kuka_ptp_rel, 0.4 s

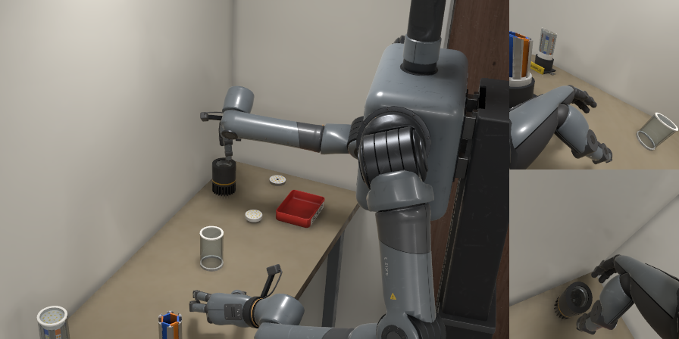R joints 11 24 -2 82 -11 -80 73, 559 -477 139, 1 0 -100, 37 -93 1, 77, tips 17 0 123, 28 93 125, 6 94 125, -13 40 67. L joints -20 28 -30 93 -139 -5 -133, 414 63 67, 38 -78 -50, -90 -44 -1, 80, tips 17 1 124, 28 -95 125, 6 -95 125, -13 -40 67. Torso joints 819. Camera 0 1388 1198, 22 -84 -50, -96 -26 3

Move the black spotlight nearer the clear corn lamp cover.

R: PTP_REL {A1 1.55, A2 0.48, A3 -2.19, A4 -6.96, A5 0.33, A6 5.00, A7 2.92}
R: GRIP(74.6)
L: PTP_REL {A1 -0.08, A2 -0.04, A3 0.09, A4 0.14, A5 0.01, A6 0.13, A7 -0.08}
